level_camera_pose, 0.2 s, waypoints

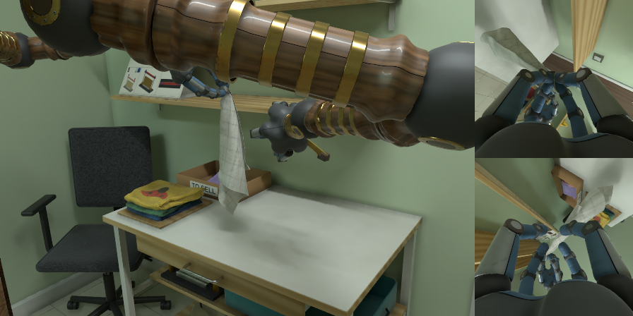R 92 247 1080, -18 31 93, -98 0 -19, 39, tips 0 -31 178, 29 0 177, 0 28 177, -30 0 177. L -51 140 1226, 75 65 16, 17 -41 90, 3, tips 0 13 176, 12 0 175, 2 -10 175, -10 3 174. Base. Camera 617, -1 28 96, 100 4 0
R523562520482531593402500481039t500500500i500500500m500500500r500500500 L487535556575565516517459590003t500500500i500500500m500500500r500500500 B500500500

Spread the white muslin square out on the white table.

R522566518481529594402493482040t500501500i499500500m500499500r501500500 L487535557573566517525451583000t500483489i474500482m498526482r525497482
